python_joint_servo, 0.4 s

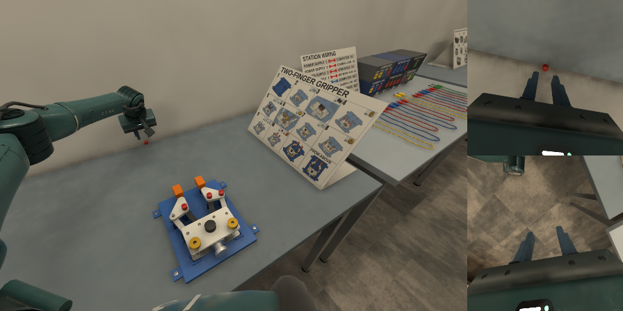R joints 102 77 -87 117 -81 102 -69, 370 -350 199, 0 0 -100, 94 34 0, 44. L joints 85 47 -99 48 -105 61 -127, 634 529 56, 32 32 -89, -71 70 -1, 27. Torso joints 346. Base. Head 15 40. Camera 112 22 484, 74 19 -65, 25 -97 0
right.servo_j([1.789, 1.346, -1.522, 2.044, -1.406, 1.783, -1.206])
right.gripper.move(0.044)
left.servo_j([1.487, 0.829, -1.727, 0.837, -1.837, 1.060, -2.214])
left.gripper.move(0.027)
torso.move(0.346)
base.move(0.000, 0.000, 0.000)
head.move(0.255, 0.701)

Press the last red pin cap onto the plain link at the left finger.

left.servo_j([1.457, 0.811, -1.732, 0.813, -1.842, 1.034, -2.210])
head.move(0.254, 0.701)
